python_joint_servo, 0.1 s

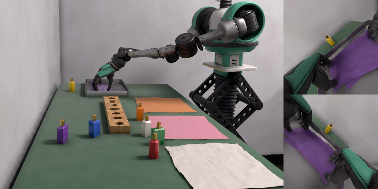R joints 41 22 -24 68 31 -56 3, 651 -223 26, 5 4 -100, 98 17 5, 38, tips 15 20 125, 21 73 126, 4 73 125, -12 74 121, -27 76 109. L joints 68 -5 -69 33 32 -47 43, 681 -25 28, 3 -3 -100, -100 8 -4, 42, tips 15 -18 124, 21 -75 125, 4 -75 125, -13 -76 122, -28 -77 109. Torso joints 289. Base. Camera 767 1431 370, -20 -95 -24, -98 19 5
right.servo_j([0.711, 0.383, -0.421, 1.194, 0.540, -0.982, 0.056])
right.gripper.move(0.038)
right.move_thumb(0.015, 0.020, 0.125)
right.move_index(0.021, 0.073, 0.126)
right.move_middle(0.004, 0.073, 0.125)
right.move_ring(-0.012, 0.074, 0.121)
right.move_little(-0.027, 0.076, 0.109)
left.servo_j([1.190, -0.079, -1.197, 0.579, 0.555, -0.828, 0.754])
left.gripper.move(0.042)
left.move_thumb(0.015, -0.018, 0.124)
left.move_index(0.021, -0.075, 0.125)
left.move_middle(0.004, -0.075, 0.125)
left.move_ring(-0.013, -0.076, 0.122)
left.move_little(-0.028, -0.077, 0.109)
torso.move(0.289)
base.move(0.000, 0.000, 0.000)

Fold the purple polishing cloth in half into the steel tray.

right.servo_j([0.709, 0.380, -0.422, 1.182, 0.539, -0.969, 0.052])
right.gripper.move(0.039)
right.move_index(0.021, 0.074, 0.125)
left.servo_j([1.201, -0.092, -1.238, 0.544, 0.588, -0.802, 0.761])
left.move_little(-0.028, -0.077, 0.110)
torso.move(0.288)
